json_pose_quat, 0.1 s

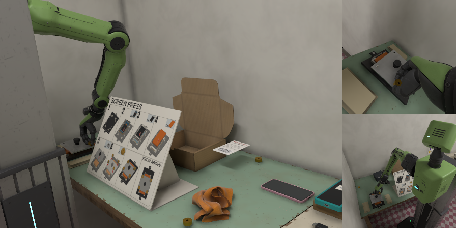R 215 -463 50, -4 1 -100, 100 3 -4, 16, tips 18 32 123, 24 62 125, 6 64 124, -10 40 61. Base. Camera -1057 348 528, 67 -70 -26, -74 -67 -10
{"arm": {"position": [0.215, -0.463, 0.050], "rotation": [0.016, -0.697, -0.717, 0.010], "gripper": 0.016, "thumb": [0.018, 0.032, 0.123], "index": [0.024, 0.062, 0.125], "middle": [0.006, 0.064, 0.124], "ring": [-0.010, 0.040, 0.061]}, "base": [0.000, 0.000, 0.000]}

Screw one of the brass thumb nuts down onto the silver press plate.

{"arm": {"position": [0.217, -0.464, 0.051], "rotation": [0.037, -0.784, -0.619, 0.026], "gripper": 0.001, "thumb": [0.015, 0.049, 0.117], "index": [0.022, 0.055, 0.122], "middle": [0.005, 0.056, 0.121], "ring": [-0.010, 0.041, 0.059]}}
